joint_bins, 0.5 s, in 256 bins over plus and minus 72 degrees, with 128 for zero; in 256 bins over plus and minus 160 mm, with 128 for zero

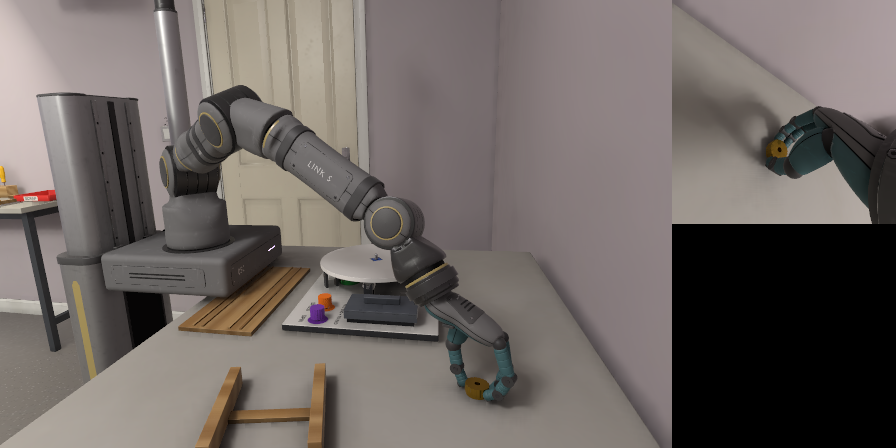R joints 42 63 22 63 -38 22 20, 611 -297 15, 0 0 -100, 89 -46 0, 22, tips 13 22 104, 20 56 105, 5 57 105. Torso joints 581. Base. Camera 570 -766 319, -25 94 -22, 97 25 -5

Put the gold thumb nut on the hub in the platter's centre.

164 123 182 144 133 150 58 19 128 134 126 127 125 127 128 125 127 128 128 128 128
